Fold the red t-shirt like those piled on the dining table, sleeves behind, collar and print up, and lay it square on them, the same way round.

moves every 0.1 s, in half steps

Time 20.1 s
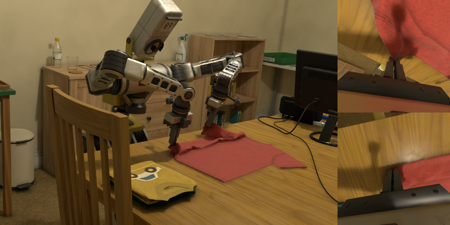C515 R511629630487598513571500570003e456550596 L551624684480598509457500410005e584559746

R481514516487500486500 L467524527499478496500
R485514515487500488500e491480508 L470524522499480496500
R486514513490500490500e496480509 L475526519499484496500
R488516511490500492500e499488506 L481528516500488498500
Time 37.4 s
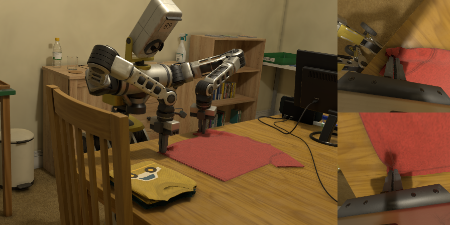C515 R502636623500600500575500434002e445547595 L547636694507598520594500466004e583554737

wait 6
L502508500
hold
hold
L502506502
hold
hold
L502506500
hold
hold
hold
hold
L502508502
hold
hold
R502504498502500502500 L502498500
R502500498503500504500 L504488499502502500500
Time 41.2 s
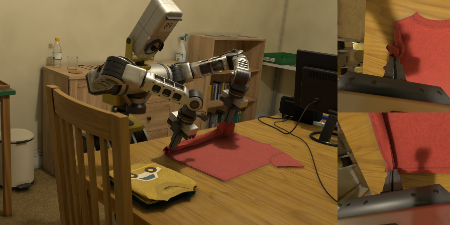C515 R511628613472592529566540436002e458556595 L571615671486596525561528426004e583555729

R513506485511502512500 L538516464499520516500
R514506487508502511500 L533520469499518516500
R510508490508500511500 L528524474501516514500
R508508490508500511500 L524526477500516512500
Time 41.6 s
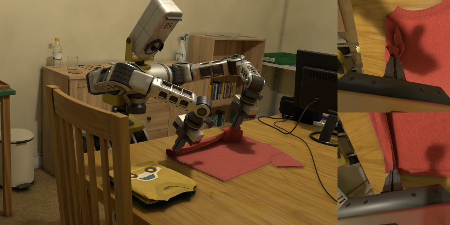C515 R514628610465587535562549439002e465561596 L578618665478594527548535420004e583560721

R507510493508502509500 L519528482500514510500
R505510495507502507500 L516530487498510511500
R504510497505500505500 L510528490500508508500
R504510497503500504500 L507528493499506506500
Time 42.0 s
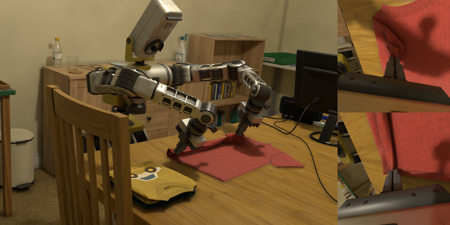C515 R515631609460582541558557442002e469565597 L582625661472591529537538415004e583565715

R502508498503500504500 L503524495499506504500
R500508498503500504500 L502522500499504504500e499504494
R500506500 L502514500e499502494
R500502500
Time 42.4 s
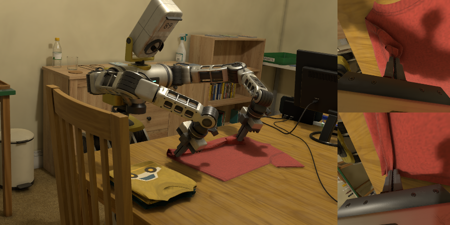C515 R516632609458581542557559443002e470567598 L582630661470591530533539414004e583567713

hold
hold
hold
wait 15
R502500498 L502500498500502502500
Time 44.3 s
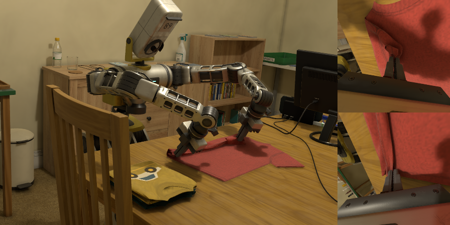C515 R516632609458581542557559443002e470567598 L582630661470591530533539414004e583567713

R505500495502500502500 L505500495
R507502493 L507502493502502502500
R509502492503500504500 L508502490503504504500
R508500490503500504500 L510502488
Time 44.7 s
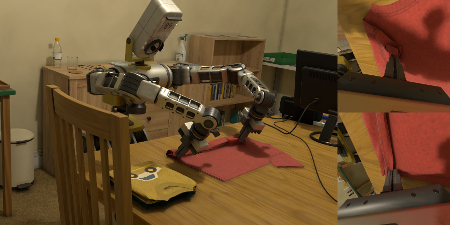C515 R517632607457580543556561443002e473569599 L584630659469590532531541414004e582568710

R510500490503500504500 L512502487501502504500
R510500490505500503500 L510504490501502504500
R509502492 L510504490503504504500
R507502493502500502500 L508502490
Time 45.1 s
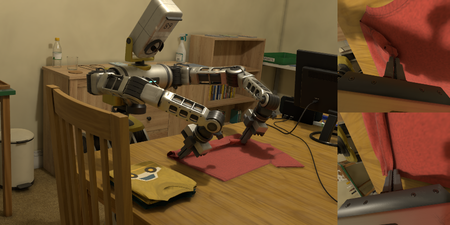C515 R519633605456577545554563445002e477572601 L586630657467588533528543414004e580570706

R505500493 L507500493
R504500497500500502500
hold
hold
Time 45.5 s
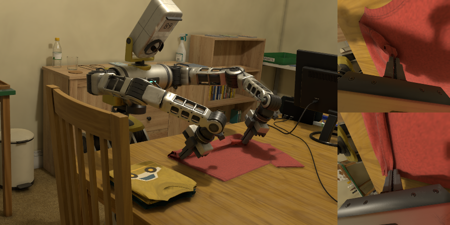C515 R520632604455577546554564445002e478573602 L587630656467588534528543414004e580571704

hold
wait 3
L500500500500500502500
hold
hold
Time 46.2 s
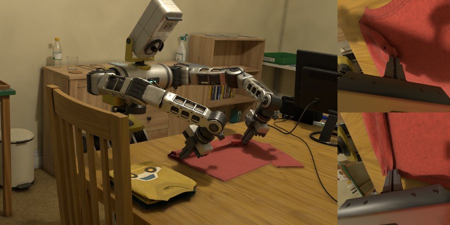C515 R520632604455577546554564445002e478573602 L587630656467588534527543414004e580571704

hold
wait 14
R502502498 L504502497
R503502493500500498500 L505504497
R507502493497500496500 L505504495
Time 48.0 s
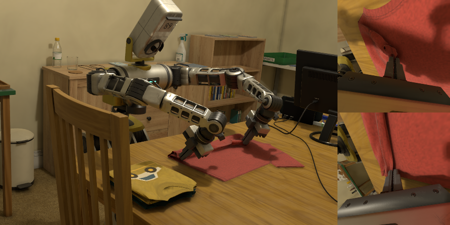C515 R520633603456577545554564445002e479574602 L588631655467588534527543414004e579571703

R507500493 L507504495
R507500493498500498500 L507504495
R505502493497500496510 L505504495498500500508
R505500495490500490500 L503504495495500495500
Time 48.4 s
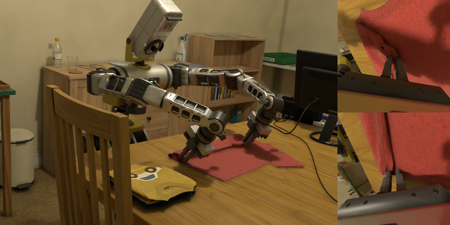C515 R521633602458580543556561443012e479574603 L589632654467588533527542414012e578572701

R505498495482500483512e472456483 L503504493492500491512
R507498493480500480500 L504504491490500490500
R508500490477502478506 L506504489487500488506
R510500490477502478500 L506502489485500487500
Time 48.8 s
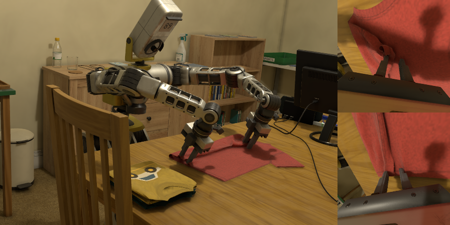C515 R523633600471591530563542435030e472565599 L590633652475593526530533411029e580571704

R508500490477500478500 L504500489487500486500
R505500495 L503500493492500491500
R502500498495500495500
R502500500
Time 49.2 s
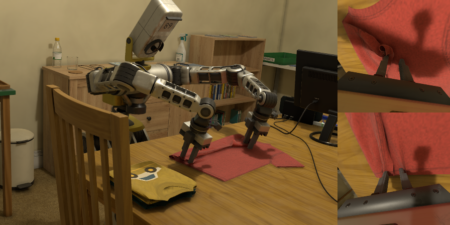C515 R524633599479595522567531432030e467560598 L590633651480596521532527409029e581569708

hold
hold
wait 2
R500496500498500498497 L500502498493502495500
R502492500495500495500 L500504498488504490500
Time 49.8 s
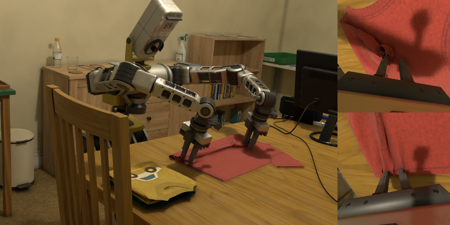C515 R524632599479596521567529432027e467560598 L590633651482597518532523408029e581569709

R502488500493500493500 L500502498486504489500
R502486498492500491500 L499502496485504487500
R504486497492500491500 L501502494485506487500
R504486497493500493500 L501502494487506488497
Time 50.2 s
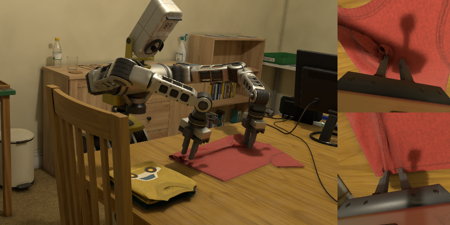C515 R525629599485598515568521430027e464557597 L590634650492599508530510405029e583566715

R505486495493500493500 L502502491490504492497
R507484495495500493500 L502500487493504493500
R509482492495500493500 L501500484493502495500
R510482490493500493500 L502500479495502497500
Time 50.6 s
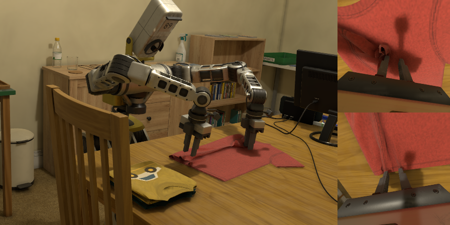C515 R526626597490599510569514429027e462554597 L591634647497600503528504404026e584566716

R514482489493500495500 L504500477497502496500
R516482487495500495500 L505500473497502496500
R517482484495500495500 L507502472495502497500
R517484482495500495500 L509500474497504496500e491498477
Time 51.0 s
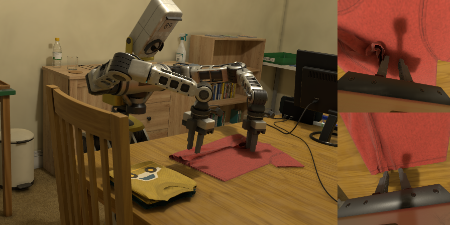C515 R530622594494600506570509429027e463552598 L592634641499600500526500403026e582567712

R519488482495500497500 L511496475499504494500e489492476
R518490480497500496500 L512488477500504490497
R517494482497498496500 L514482479502504487500
R517496482497500496497 L516476478503504485500
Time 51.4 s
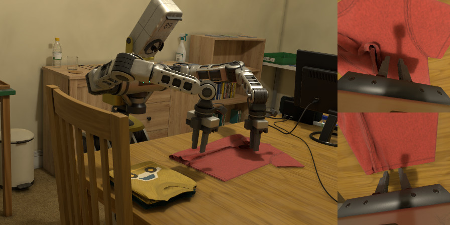C515 R534620591497600504570505429027e465553599 L595631636506600501523500403023e580565707

R517496482497500496500 L518474480505502483500
R517498482497500496500 L521476482505502485500
R517498482 L523478483503502485500
R519498482498500498500 L525478483503502485500
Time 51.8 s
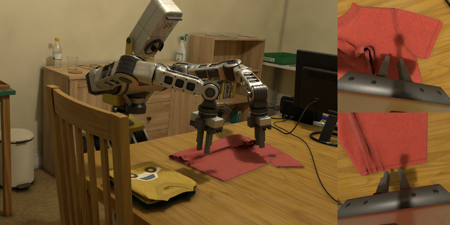C515 R537619587499600502570503429024e468554600 L599626632518598504521500402023e577562701

R517498484498500498500 L526478485504502487500
R515500485498500498500 L524480485502502487500
R513500485498500498500 L524482487502502489500
R511498486 L522482487502500489500
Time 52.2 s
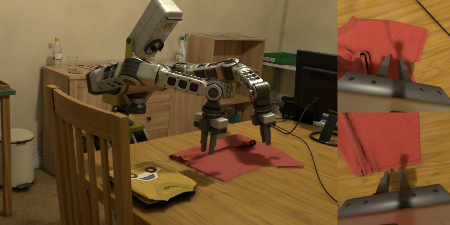C515 R541619583500600501570501429024e471556601 L605621629526596506520500402023e574561697

R509500492 L513490493
hold
R500500500
hold
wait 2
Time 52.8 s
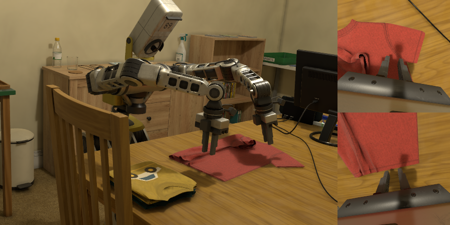C515 R541619583500600501570501429024e472557602 L606621629528596506520500402023e573561695

B504500500
B516500500
B530500500
L504504497 B538500500
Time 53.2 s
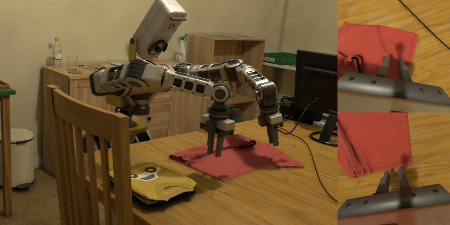C515 R547619577500600500570500429024e477557597 L611620623528596506520500402023e577561691

B534500500
B519500500
hold
hold
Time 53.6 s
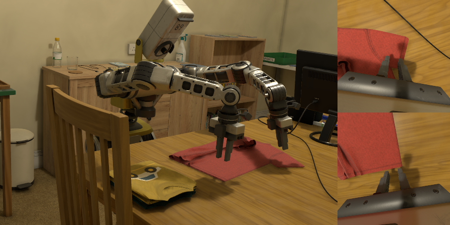C515 R552619571500600501570501429024e483557590 L617621617528596506521500402023e583561684

hold
hold
hold
R502506498 L505504497
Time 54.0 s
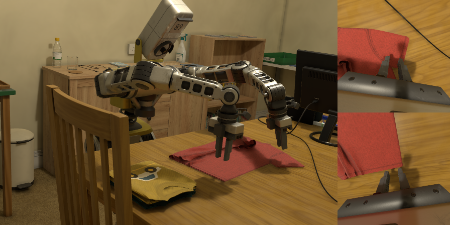C515 R552619572500600501570501429024e483557591 L616621618528596506521500402023e583561684

R503512495 L513508491
R505520493 L516514487502500498500
R504524491 L517516484
R505528493 L520520486
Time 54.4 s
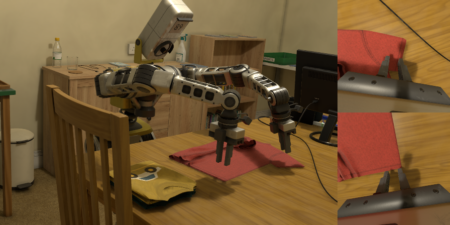C515 R553624570500600501570501429024e484559591 L620624615529595506521500402023e581565680

R505530495 L518524488500500498500
R505530497498500498500 L514528489
R502530498 L511528492
R502528498500500500500 L507528495
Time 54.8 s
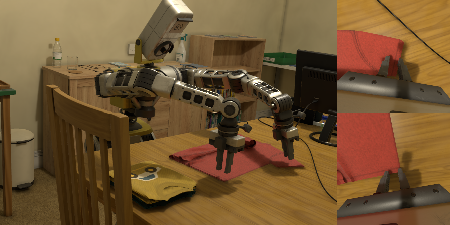C515 R553629569500600500570500429024e485563590 L623629613530595506521500402023e578570676

R500526498 L505528497500500498500
R502524500 L502524498
R500518500 L500520498
hold
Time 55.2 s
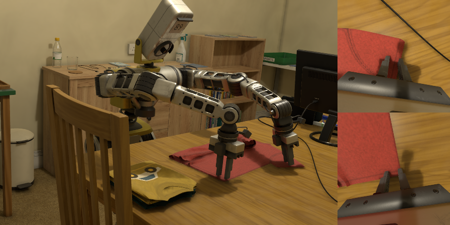C515 R554635569500600500570500429024e486566590 L623634612530595506521500402023e578573675

L500504500
hold
R500500500
hold
R500506498 L502506500
R500510498 L502512500
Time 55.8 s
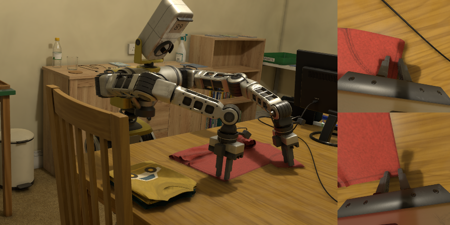C515 R553635569500600500570500429024e486566590 L623635612530595506521500402023e578574674

R500510498 L502516500
L502516502
R502504498
L500514500
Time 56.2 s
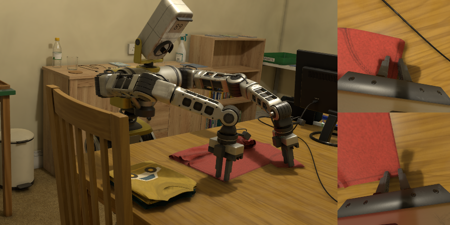C515 R553636569500600500570500429024e486567590 L623635612531595506521500402023e578574674

R502506500
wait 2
R500506500500500500491 L500514502500500502492
R498506502 L501514504
R496504503500500500495 L499514506500500500494
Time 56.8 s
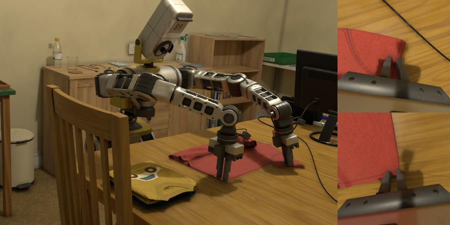C515 R553636569500600500570500429015e486567590 L623635612530595506521499402016e578574674

R497506505 L500512508
R497506505500500500497 L500514508502500502497
R495506505 L500514508
R497506505500500500495 L498514509502500502495
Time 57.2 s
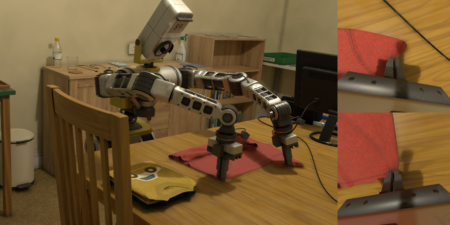C515 R552636570501600500570499429006e485566589 L623635613531595506521499402005e579573676

R496506503 L498514509
R496508503 L499514506
hold
hold
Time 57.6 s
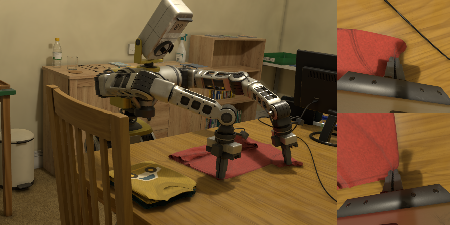C515 R552636570501600499570499429003e484565589 L623635614531595506521499402003e580573677

L501512504
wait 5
R500504500 L501504504500498502500
R498500500 L499494504500496502500
R498496502498498498500 L497482505498492500500
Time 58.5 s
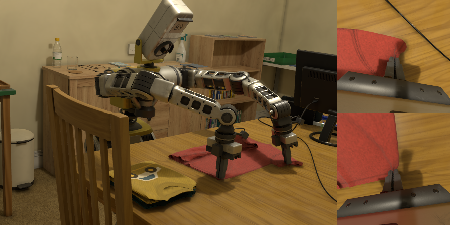C515 R552636570500600499570499429003e484565589 L623634615530595507523500403003e580572678

R496492503497498496500 L495472507496492499500
R497488505495500495500 L492468510496490499500
R495486505493500493500 L488466513494488501500
R493484505492500491500 L483464516492486500500
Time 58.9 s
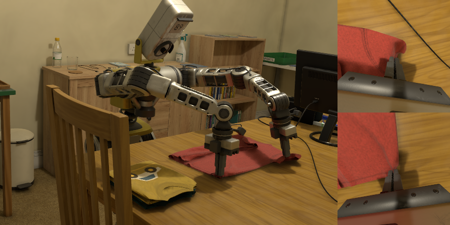C515 R551633571505600495570493429003e480561587 L621627617530595505530496405003e583567682

R490484510492500491500 L480462520492484500500
R488486513490500492500 L474462525490482500500
R486486513490500490500 L470462532488482500500
R485486517489500488500 L465464538488480500500
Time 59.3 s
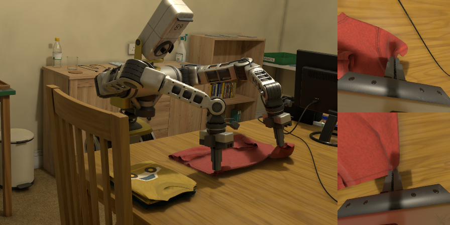C515 R548630574512598488569483430003e474556586 L615619623530595501542488410003e587559692

R481486518487500486500 L461468540486478501500
R480490520485500487500 L456472545484476501500
R480490522485500487500e462484493 L453476550482474502500
R478492523487500486500e462490491 L451482550480474504500
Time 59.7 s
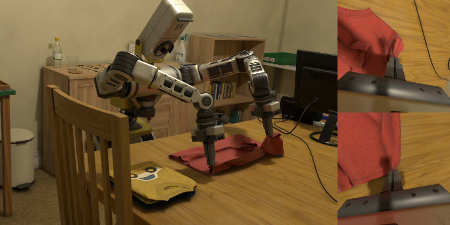C515 R544628579522595477567468433003e466550585 L605613633530595494558477422002e590553706

R478494523487500484500e464494491 L451488550480476504500
R478496523485500485500e467500490 L451494550478476502500
R480500522485500487500e474500493 L451500550478476502500
R482502520485500487500 L454508546478478502500
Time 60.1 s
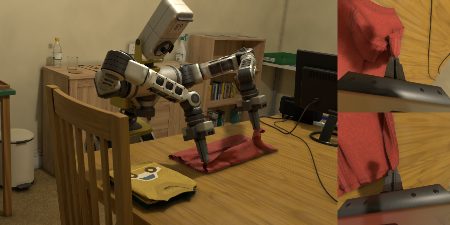C515 R539627583532589467563454437003e458549583 L595612644531594483570466437002e592551721

R481504518487500486500 L460514543480478502500e502504553
R483508518487500488500 L463518538482480502500e501504547
R485510515488500490500e490514492 L466520535482482502500
R488510513490500490500e492522489 L471524530482486503500
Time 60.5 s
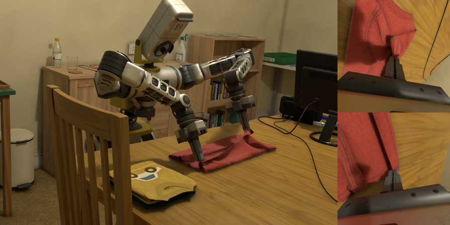C515 R536629587540582460558443442003e456550582 L587616652533591474578459453002e593552732

R490510510492502491500e494522489 L476526523484488503500
R491510508492500491500 L483528518486488503500
R493510505493500493500 L489530514488490500500
R495510505495500495500 L490528510490492500500
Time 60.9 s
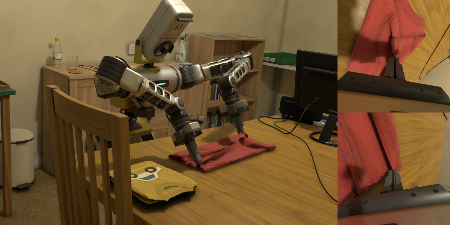C515 R534631589544578455555437445003e455554581 L583622656534588468582455464002e594557737

R497510505495500495500 L493526507492494502500
R498510500 L497526505494494501500
R498510500497500496500 L498522502494496501500
R500506500498500498500 L498512500
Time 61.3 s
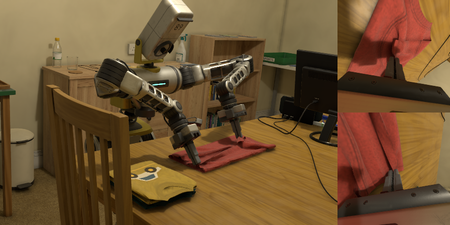C515 R533633589547575453553434446003e455556580 L582627656534587465583455469002e595560738

hold
L500500500
hold
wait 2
R498500502498500498500 L496504503498496498500
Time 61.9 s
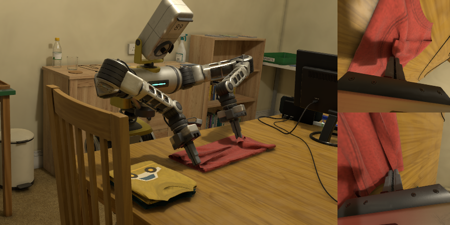C515 R534632589547575453553434447003e456556580 L582627656534587465583454469002e595561738

R499500504 L491508504498494498500
R497502505500500500500 L489512504498494502500
R496504503503500504500 L489512504501492506500
R495504503510500508500 L491510506504492509500
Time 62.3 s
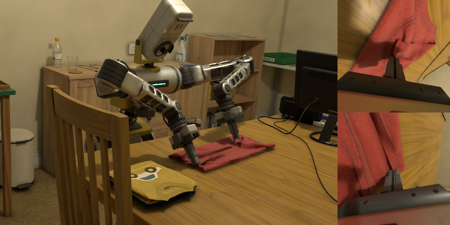C515 R533633590545576454554435446003e456556580 L580630657534588466586456473002e595561737

R496502503515500513510 L493508504511494512510
R496502503518500519507 L493506504516496519500e497484486
R496502503521500522500 L491504504521496522509e499484484
R497500505525500524505 L489502504521496524500e498488480
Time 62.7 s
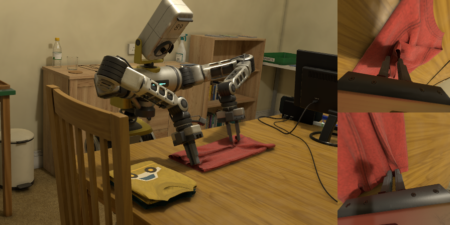C515 R532633590534588465562452438010e456553581 L578631658522595479592472472021e595559734

R495500505527500525500 L485504505523496524500e502494477
R495502505528500527500 L485502505523498524500
R493502507526500528500 L483504505523500524500
R494504509525500526500 L481504506521500522500
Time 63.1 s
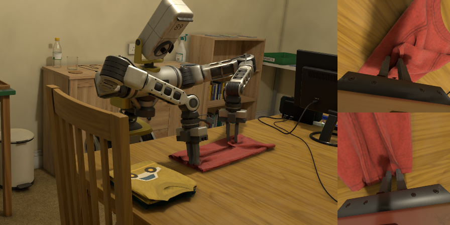C515 R531634592515597484569478431014e458553581 L575631659505600496595494470021e595558729

R492504510527500525500 L477504507518500519500
R490504510525500522500 L475504507515500513500
R490502510518500517500 L475504507510500508500
R490500510513500512500e511502502 L473502509
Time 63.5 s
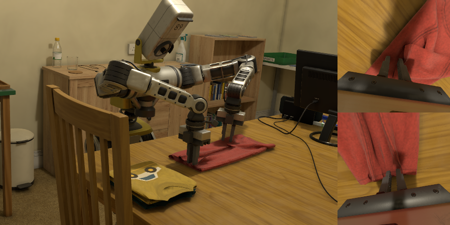C515 R529634594501600500570499429014e461556581 L569632661496600505595505471021e595559724

R490496510508500509500 L473498509
R492486510 L477490509498502498500
R494476511500500502504 L482482510495504495500
R497466515498500498500 L492472512493508493500
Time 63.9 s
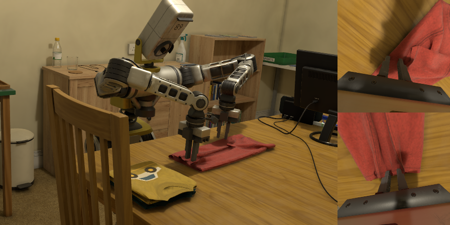C515 R527630596498600502570503429018e461555581 L565630663498600503595502468021e595557725

R500460518495500495504 L500464510493512493500
R504454522 L508460509495516497500
R505456524 L512462510500516500500e494486524
R503474516 L511476506500510500500
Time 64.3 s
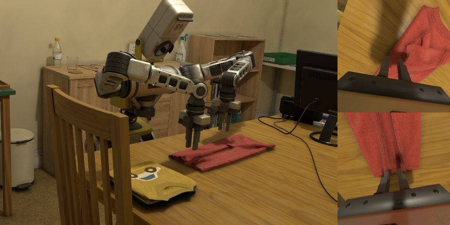C515 R528621601500600500570500429022e460550583 L567621665500600500591500458021e594555730

hold
R500500500
hold
R500500500500502500500 L502500498
R495500505502510498500 L508496480500504500500
